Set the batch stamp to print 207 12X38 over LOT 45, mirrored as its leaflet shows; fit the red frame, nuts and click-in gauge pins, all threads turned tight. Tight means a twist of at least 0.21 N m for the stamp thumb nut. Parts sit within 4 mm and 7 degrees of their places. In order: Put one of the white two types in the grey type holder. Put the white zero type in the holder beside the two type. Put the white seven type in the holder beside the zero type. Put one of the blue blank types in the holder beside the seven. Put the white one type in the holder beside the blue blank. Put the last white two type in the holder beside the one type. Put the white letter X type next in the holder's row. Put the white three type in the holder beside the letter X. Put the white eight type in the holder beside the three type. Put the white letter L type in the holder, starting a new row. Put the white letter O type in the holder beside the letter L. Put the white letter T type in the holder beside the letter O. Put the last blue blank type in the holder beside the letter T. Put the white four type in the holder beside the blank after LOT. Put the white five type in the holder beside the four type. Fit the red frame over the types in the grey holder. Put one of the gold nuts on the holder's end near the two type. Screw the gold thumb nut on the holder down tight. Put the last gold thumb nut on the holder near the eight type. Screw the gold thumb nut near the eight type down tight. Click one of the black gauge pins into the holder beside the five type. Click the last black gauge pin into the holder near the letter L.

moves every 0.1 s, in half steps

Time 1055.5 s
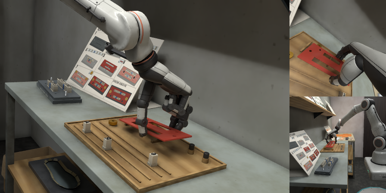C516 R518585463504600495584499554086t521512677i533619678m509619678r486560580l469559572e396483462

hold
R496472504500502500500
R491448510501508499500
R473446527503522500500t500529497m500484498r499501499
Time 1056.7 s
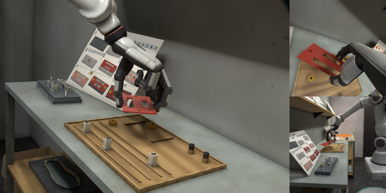C516 R501574481502600496600498502086t520512677i533619678m509619678r485561579l469559572e370475470

R461494540501534501500
R458496543501536501500
R458496546501538501500
R450496552501544501500
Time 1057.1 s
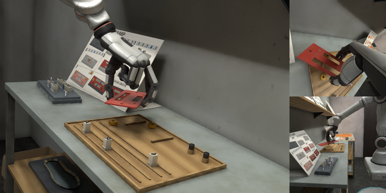C516 R493574490501600497597498476086t520512677i533619678m509619678r485561579l469559572e364474471

R442496561503550503500
R440496564501554501500
R438498566501556501500
R438500566503556503500
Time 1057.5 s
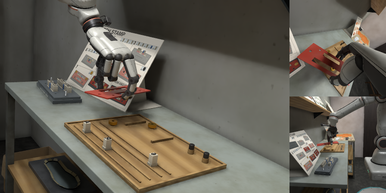C516 R482573502502600498583497444086t520512677i533619678m509619678r485561579l469559572e364474473

R437500567502554504500
R437500567502554504500
R437502567504556504500
R435502566504556504500
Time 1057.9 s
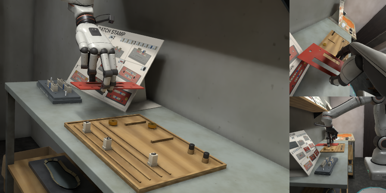C516 R468572518504600499548497412086t520512677i533619678m509619678r485561579l469559572e371476481

R435502566503554506500
R437502567502554504500
R438504566503556503500t502529497r500501500
R437504564503556503500
